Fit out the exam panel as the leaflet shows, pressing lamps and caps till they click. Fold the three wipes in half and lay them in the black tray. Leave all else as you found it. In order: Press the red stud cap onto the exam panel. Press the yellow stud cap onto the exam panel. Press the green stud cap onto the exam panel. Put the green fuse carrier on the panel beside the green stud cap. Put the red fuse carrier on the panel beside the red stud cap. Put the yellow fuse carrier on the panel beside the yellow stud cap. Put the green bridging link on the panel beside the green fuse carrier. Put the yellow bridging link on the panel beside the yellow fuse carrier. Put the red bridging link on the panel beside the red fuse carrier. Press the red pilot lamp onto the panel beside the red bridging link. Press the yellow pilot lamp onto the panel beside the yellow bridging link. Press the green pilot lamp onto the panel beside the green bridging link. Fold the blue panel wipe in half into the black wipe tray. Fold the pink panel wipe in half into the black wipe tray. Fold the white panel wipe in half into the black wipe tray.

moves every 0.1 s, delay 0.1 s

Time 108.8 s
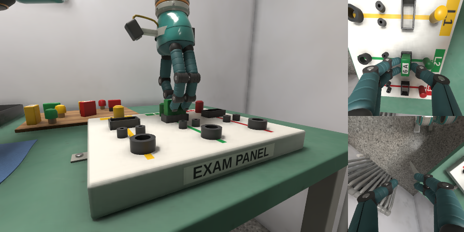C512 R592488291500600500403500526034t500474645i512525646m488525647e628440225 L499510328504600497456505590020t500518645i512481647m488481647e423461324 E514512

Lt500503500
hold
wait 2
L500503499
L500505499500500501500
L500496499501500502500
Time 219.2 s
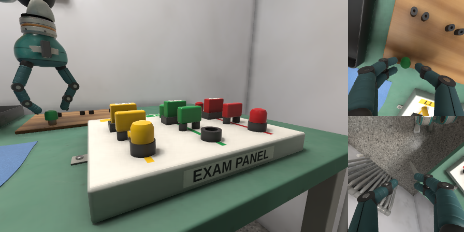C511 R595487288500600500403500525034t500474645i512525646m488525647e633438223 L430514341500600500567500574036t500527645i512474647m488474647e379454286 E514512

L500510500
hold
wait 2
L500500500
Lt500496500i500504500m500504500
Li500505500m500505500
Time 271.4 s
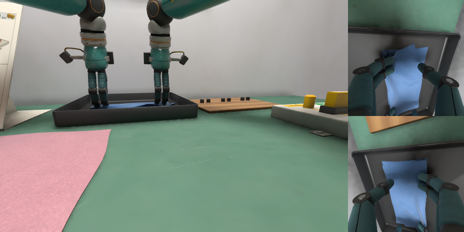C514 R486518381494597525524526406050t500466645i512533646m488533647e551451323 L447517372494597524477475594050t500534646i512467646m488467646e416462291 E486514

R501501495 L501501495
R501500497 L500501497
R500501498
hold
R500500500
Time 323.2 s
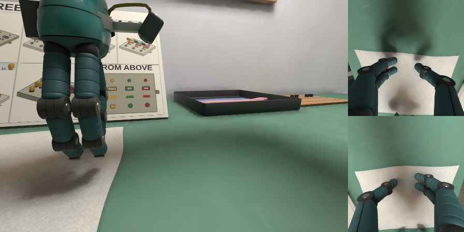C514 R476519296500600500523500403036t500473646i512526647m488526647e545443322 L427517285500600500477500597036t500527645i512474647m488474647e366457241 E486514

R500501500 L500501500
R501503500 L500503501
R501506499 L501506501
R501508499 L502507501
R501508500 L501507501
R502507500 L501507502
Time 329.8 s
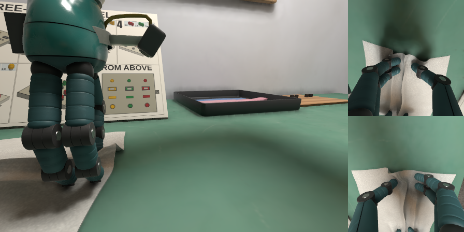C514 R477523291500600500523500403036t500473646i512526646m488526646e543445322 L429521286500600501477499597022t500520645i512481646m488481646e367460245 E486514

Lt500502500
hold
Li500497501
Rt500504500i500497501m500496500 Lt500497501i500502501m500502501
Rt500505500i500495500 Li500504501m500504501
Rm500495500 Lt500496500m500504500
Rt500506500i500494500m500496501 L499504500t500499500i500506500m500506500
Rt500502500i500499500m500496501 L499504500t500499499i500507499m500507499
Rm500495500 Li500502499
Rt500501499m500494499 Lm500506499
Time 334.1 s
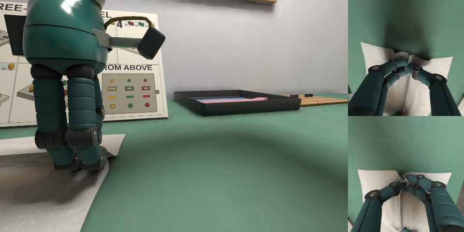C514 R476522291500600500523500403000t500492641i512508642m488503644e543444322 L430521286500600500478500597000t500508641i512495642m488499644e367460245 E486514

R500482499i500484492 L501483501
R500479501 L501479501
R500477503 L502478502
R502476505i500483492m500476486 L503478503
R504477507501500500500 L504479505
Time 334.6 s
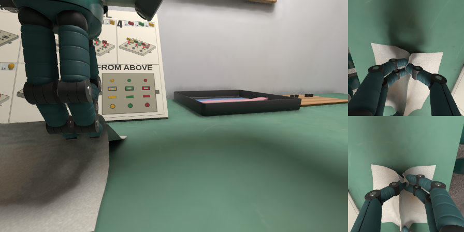C514 R477512291500600500523500403000t500492641i512508642m488502644e546439320 L431511286500600500478500597000t500508641i512495642m488499644e368456246 E486514

R505479509 L506479506501500501500
R505480510502499500500t500524485 L507479507502499501500
R506480512502499500500 L507480507502499501500
R506480512502500501500t500525485m500476486 L507480507502500500500
R506480512502500501500 L507480508502500500500
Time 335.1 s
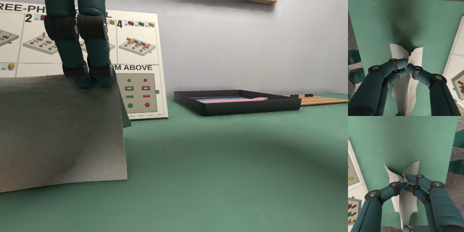C514 R479501296500600503523503403000t500492641i512507642m488502644e550434319 L434500289499600503477497597000t500508641i512495642m488499644e370454250 E486514

R506480512502499500500e511489495 L507480508502499501500e506489510
R506481512502499500500t500525484i500482491 L507480508502499501500
R506481511m500475485 L507481507
R506482511502500500500 L507482507502499500500
R505484509 L506484507
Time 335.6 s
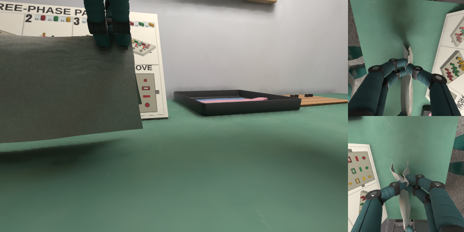C514 R482489304499600507524507403000t500492641i512507643m488502645e558429317 L438488294498600506476494597000t500508641i512495642m488499644e375448257 E486514

R504488507501499500500 L504488505501500501500
R502493505 L502493503
R501497502501500500500
L500499500
R500500500
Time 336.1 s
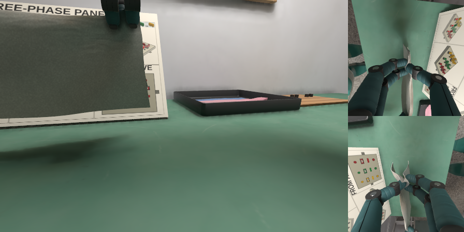C514 R484484306498600509524509403000t500492641i512507643m488502645e559428316 L439484296497600508476492597000t500508641i512495643m488499644e377447259 E486514

hold
hold
hold
L500500500
hold
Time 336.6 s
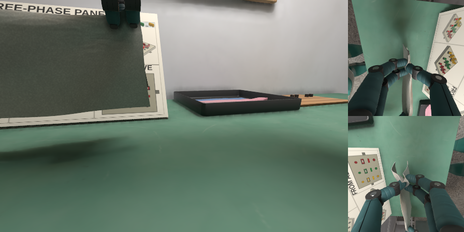C514 R484484307499600509524509403000t500492641i512507643m488502645e559428316 L439483296497600508476492597000t500508641i512495643m488499644e377447259 E486514

hold
hold
hold
hold
hold
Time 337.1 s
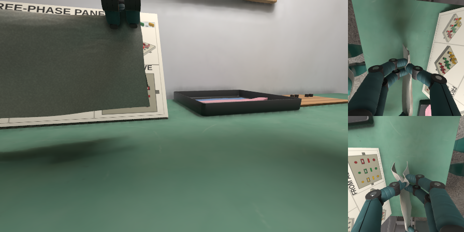C514 R484485307499600509524509403000t500492641i512507643m488502645e559428316 L439483296497600508476492597000t500508641i512495643m488499644e377447259 E486514

hold
hold
hold
hold
B500498500
B500495500
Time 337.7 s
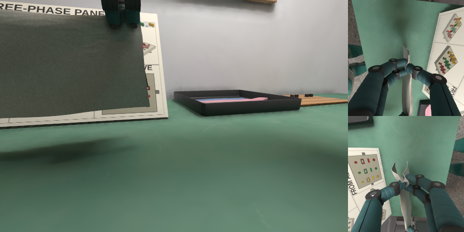C514 R484485307499600509524509403000t500492641i512507643m488502645e559428316 L440483296497600508476492597000t500508641i512495643m488499644e377447259 E486514

B500491500
B500487500
B500483500
B500480500
B499477500
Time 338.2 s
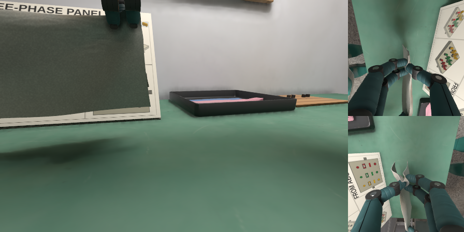C515 R486485304499600509524509403000t500492641i512507643m488502645e562428314 L442484293497600508476492597000t500508641i512495643m488499644e380447257 E486514

B499474500
B500471500
B500469500
B500467500
B500465501
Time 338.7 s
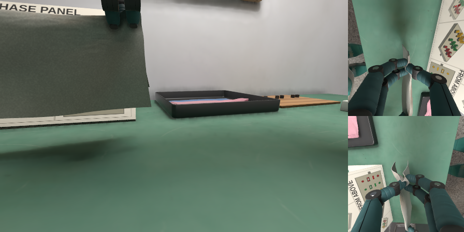C514 R492481306499600509524509403000t500492641i512507643m488502645e569424316 L448479296497600508476492597000t500508641i512495643m488499644e387443260 E486514

B499463501
B499462500
B500462500
B500462500
B499462500
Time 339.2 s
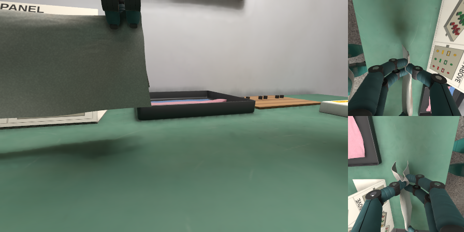C513 R488484305499600509523509403000t500492641i512507643m488502645e565427315 L443483295497600508476492597000t500508641i512495643m488499644e383446259 E486514

B499463500
B500464500
B500465500
B500467500
B500469501
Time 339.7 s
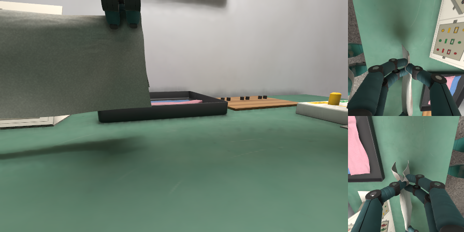C515 R486482303498600509525509404000t500492641i512507643m488502645e562425313 L441481292497600508475492597000t500508641i512495643m488499644e381444255 E486514

B499471501
B499473500
B500477500
B500480500
B500483500
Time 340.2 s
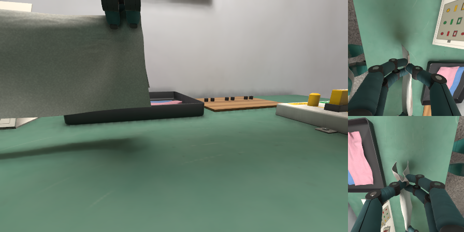C514 R486485311498600509524509403000t500492641i512507643m488502645e562429320 L441484300497600508476492597000t500508641i512495642m488499644e379447264 E486514

B500487500
B500491500
B500494500
hold
hold
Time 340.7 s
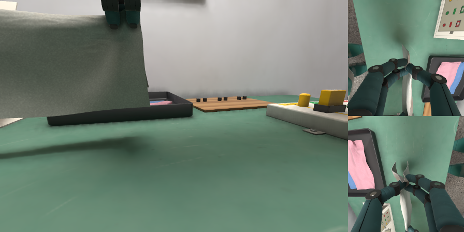C514 R482485305498600509524509403000t500492641i512507643m488502645e557428315 L438484294497600508476492597000t500508641i512495643m488499644e375447257 E486514

hold
hold
hold
hold
hold
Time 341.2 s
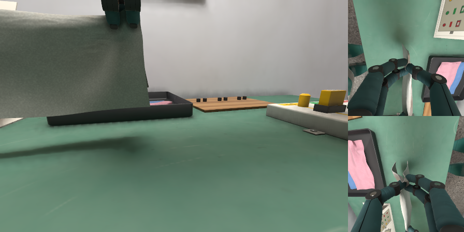C514 R482485305499600509524509403000t500492641i512507643m488502645e557428315 L437484294497600508476492597000t500508641i512495643m488499644e375447257 E486514

L501500501
R501500502 L502500502
R502500504 L503500504
R504499507 L503500507
R506499511501500500500 L505499511501500500500
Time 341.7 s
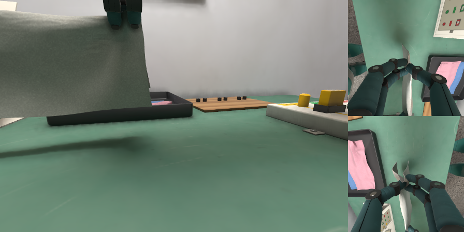C514 R482485306499600509524509403000t500492641i512507643m488502645e558429315 L438484295497600508476492597000t500508641i512495643m488499644e376447259 E486514

R508499515 L507498515e508495509
R510498520501500501500 L509498520502500500500e511491510
R512498523501500501500 L511497523e514491513
R513498525502500501500 L512497525502500500500
R513497527 L512497527503500500500
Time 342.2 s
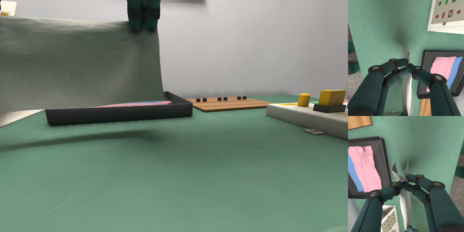C514 R487484316498599511524511404000t500492641i512507643m488502645e565431315 L443483306497599510476490596000t500508641i512495643m488499644e382444266 E486514

R512497528502500500500 L512498528i500518491
R511498529502500500500 L510498529502500501500
R507499529503500501500 L506499529504500501500
R503500530505501502500 L502500530505500501500t500475484
R499500530506501501500 L497500530506500501500
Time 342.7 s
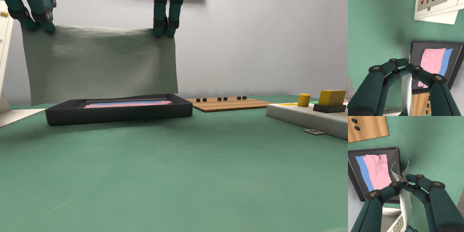C514 R492483332496599515524516404000t500493641i512507643m488502645e570434316 L448482321496599515476484596000t500508641i512495643m488499644e390445274 E486514

R497501530506500501500 L495501530506500501500
R495501529506500501500e495500501 L494502529506500501500i500518490m500524485
R495501530506500501500 L495502529506500502500
R495501530506500502500 L495501529506500502500
R496502530506500502500 L495501530506500501500
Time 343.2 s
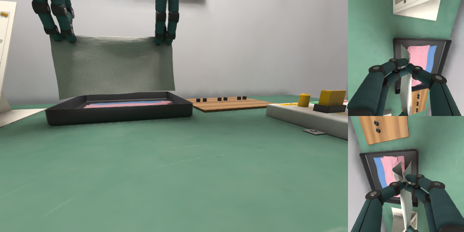C514 R490483349494597525524526406000t500493641i512507643m488502645e567435317 L446482338494597525477474594000t500508641i512495643m488499644e394446278 E486514

R496502530506500501500 L494502530506500501500
R495502529506500501500 L494502530506500502500
R495501529506500501500t500525484 L494501529506500502500
R496501530506501502500 L495501529506500501500
R496502530506501502500 L495502530507500501500
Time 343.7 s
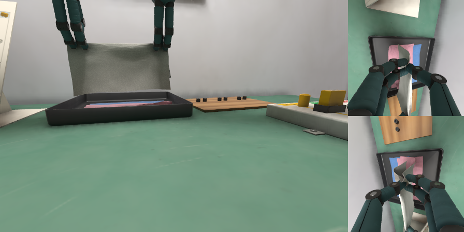C514 R487484366491593535523536410000t500493641i512507643m488503645e562438319 L443483355491593535478464591000t500507641i512495643m488499645e399448282 E486514

R496503530506500501500 L494503530507500502500
R495504530506500501500 L494504529506500502500
R495506529505500502500m500474485 L493506528505499501500
R495508527504500501500 L493508526504499501500
R495509525504501501500 L494509524504500501500
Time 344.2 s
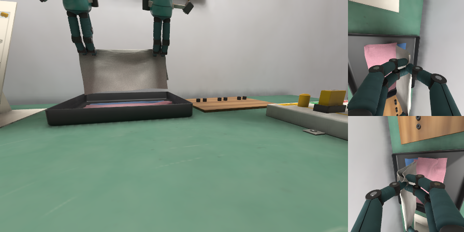C514 R484486382489589544522545414000t500493641i512507643m488503645e556442321 L439485371489589544478455586000t500507641i512495643m488499645e405451286 E486514

R496508521504501501500 L494508520
R497507517m500474484 L495507516503500500500
R498506512502500501500i500482490 L496505512
R499504508 L497504508
R500502505 L498502505501499500500
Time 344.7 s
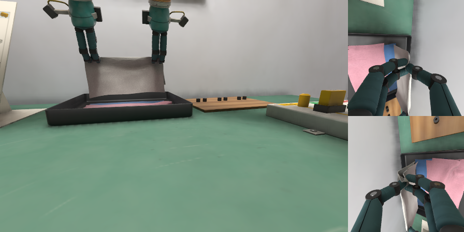C514 R481490391488587548521550416000t500493641i512507643m488502645e551446322 L437489380488587548479451585000t500507641i512495643m488499645e409453288 E486514

hold
hold
hold
L499500499500500500500
hold
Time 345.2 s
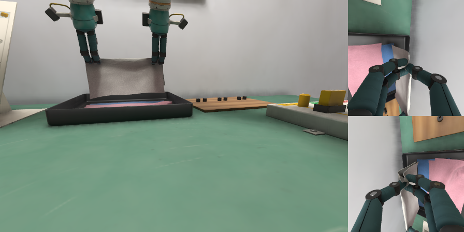C514 R481490392488587548521550416000t500493641i512507643m488502645e551446322 L437489381488587548479450584000t500507641i512495643m488499645e409454288 E486514

hold
L499499500
hold
hold
hold
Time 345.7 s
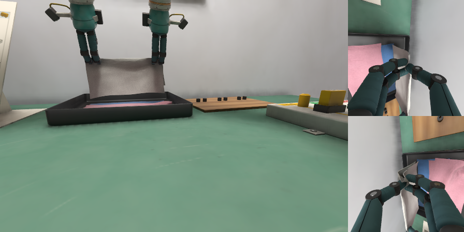C514 R481490392488587548521550416000t500493641i512507643m488502645e551446322 L437489381488587548479450584000t500507641i512495643m488499645e409453288 E486514

hold
hold
hold
hold
hold
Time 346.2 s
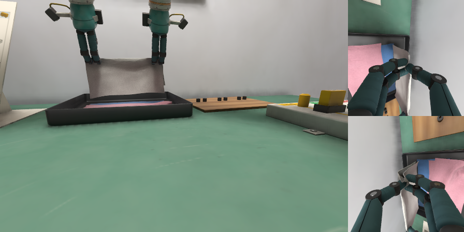C514 R481490392488587548521550416000t500493641i512507643m488502645e551446322 L437489381488587548479450584000t500507641i512495643m488499645e409453288 E486514

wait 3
L500500499
R501501499 L500501499
R501502499 L500503499
R501504499 L500504498
R501507498 L500506497
R501509496500501500500e504500500 L500508496
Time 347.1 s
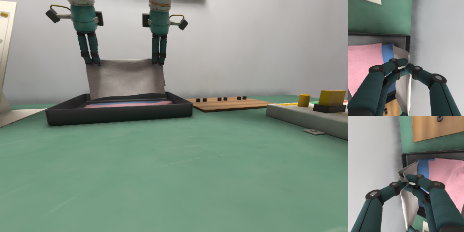C514 R481491392488587548521550416000t500493641i512507643m488502645e552447322 L437491381488587548479450584000t500507641i512495643m488499645e409454288 E486514

R502510493e506498500 L501509493
R502509491 L502509491
R503509490499500499500 L502509489499500500500
R503509489 L502509489
R503509489499500500500 L502508489499500500500
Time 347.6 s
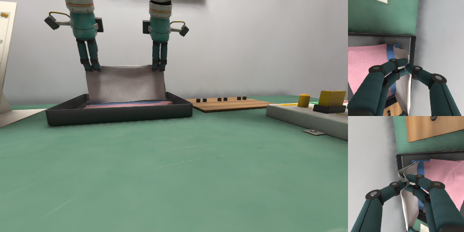C514 R482496388488587548521550416000t500493641i512507643m488502645e554447322 L438496377488587548479450584000t500507641i512495643m488499645e405456287 E486514

R503508489498500500500 L503508488498500499500
R503508488 L503509488
R503508488 L502509489e493500497
R503509489498501499500 L502509489498500500500
R503509490 L502508489
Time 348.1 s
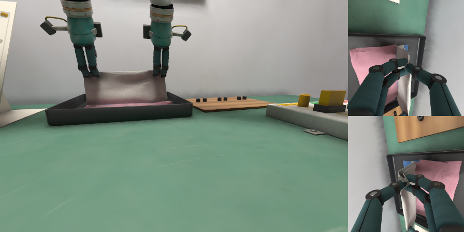C514 R484502381489588546521548415000t500493641i512507643m488502645e559448322 L440501370489588546479453585000t500507641i512495643m488499645e401458285 E486514

R502508490498500500500 L502508490498500499500
R503510490497500500500 L502510490497499499500
R503510491e503498500 L502510490
R503510491498500499500e503499500 L502510490498500500500
R502510490498500499500 L502510490498500499500
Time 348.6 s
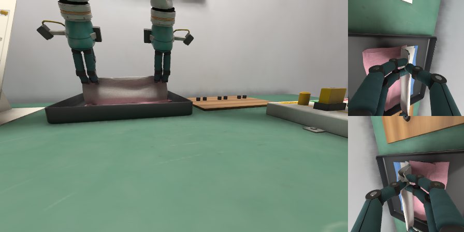C514 R485505376489590543521544413000t500493641i512507643m488502645e561447322 L441504366489590543478456587000t500507641i512495643m488499645e399458284 E486514

R502512490498500499500 L502511490498500499500
R503510491498500500500 L502509491498500500500
R503510491498500500500 L502509491498500500500
R503510490498500499500 L502510490498500499500
R502509491498500499500 L502510490498500499500
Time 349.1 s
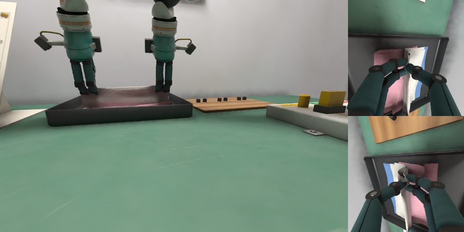C514 R486513370490591540522541411000t500493641i512507643m488502645e563451322 L443511360490591539478459589000t500507641i512495643m488499645e396461282 E486514

R502508492 L502508492498500500500
R502507493499500500500 L501507493
R502505495498500500500 L501505495499500500500
R501504497 L500504497
L500502498
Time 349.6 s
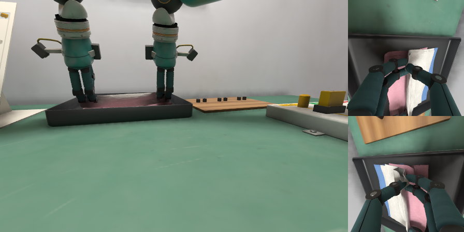C514 R487516367491592537522538410000t500493641i512507643m488502645e564452322 L443515356490592537478461590000t500507641i512495643m488499645e395462282 E486514

L500501499
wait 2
Rt500523486i500484492m500478487 Lt500478487i500515492m500521488
Rt500510496i500495498m500492495 Lt500491496i500504498m500506496
R500500499t500494502i500507502m500510500 Lt500507503i500491503m500489501
Rt500487504i500512503m500517501 Lt500513504i500486504m500482502
R500500500t500485504i500512503m500517501 Lt500515504i500485503m500482501
